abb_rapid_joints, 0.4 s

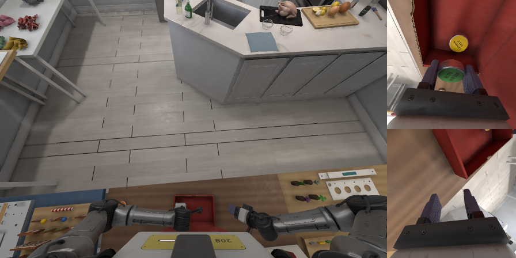R joints 26 62 -123 124 -33 -38 -33, 66 -218 161, 17 47 -87, 30 81 50, 49. L joints 7 26 -96 112 5 -96 5, 53 80 116, 0 17 -98, -100 0 0, 52. Torso joints 632. Base. Head 0 69. Camera 216 0 955, 36 0 -93, 0 -100 0
T_ROB_R: MoveAbsJ [26.5,61.7,-122.9,124.2,-32.7,-38.5,-33.4], vmax, fine, tool0;
T_ROB_R: g_MoveTo 49.5;
T_ROB_L: MoveAbsJ [6.9,26.1,-95.9,112.1,5.2,-95.6,4.7], vmax, fine, tool0;
T_ROB_L: g_MoveTo 52.0;
Set_torso [632.1];
Set_base [0.0,0.0,0.0];
Set_head [0.1,68.7];

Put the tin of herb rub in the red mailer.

T_ROB_R: MoveAbsJ [26.4,61.6,-122.9,124.2,-32.7,-38.5,-33.3], vmax, fine, tool0;
T_ROB_L: MoveAbsJ [5.8,14.8,-95.2,95.6,5.3,-90.4,4.0], vmax, fine, tool0;
T_ROB_L: g_MoveTo 45.7;
Set_base [0.0,-0.1,0.0];
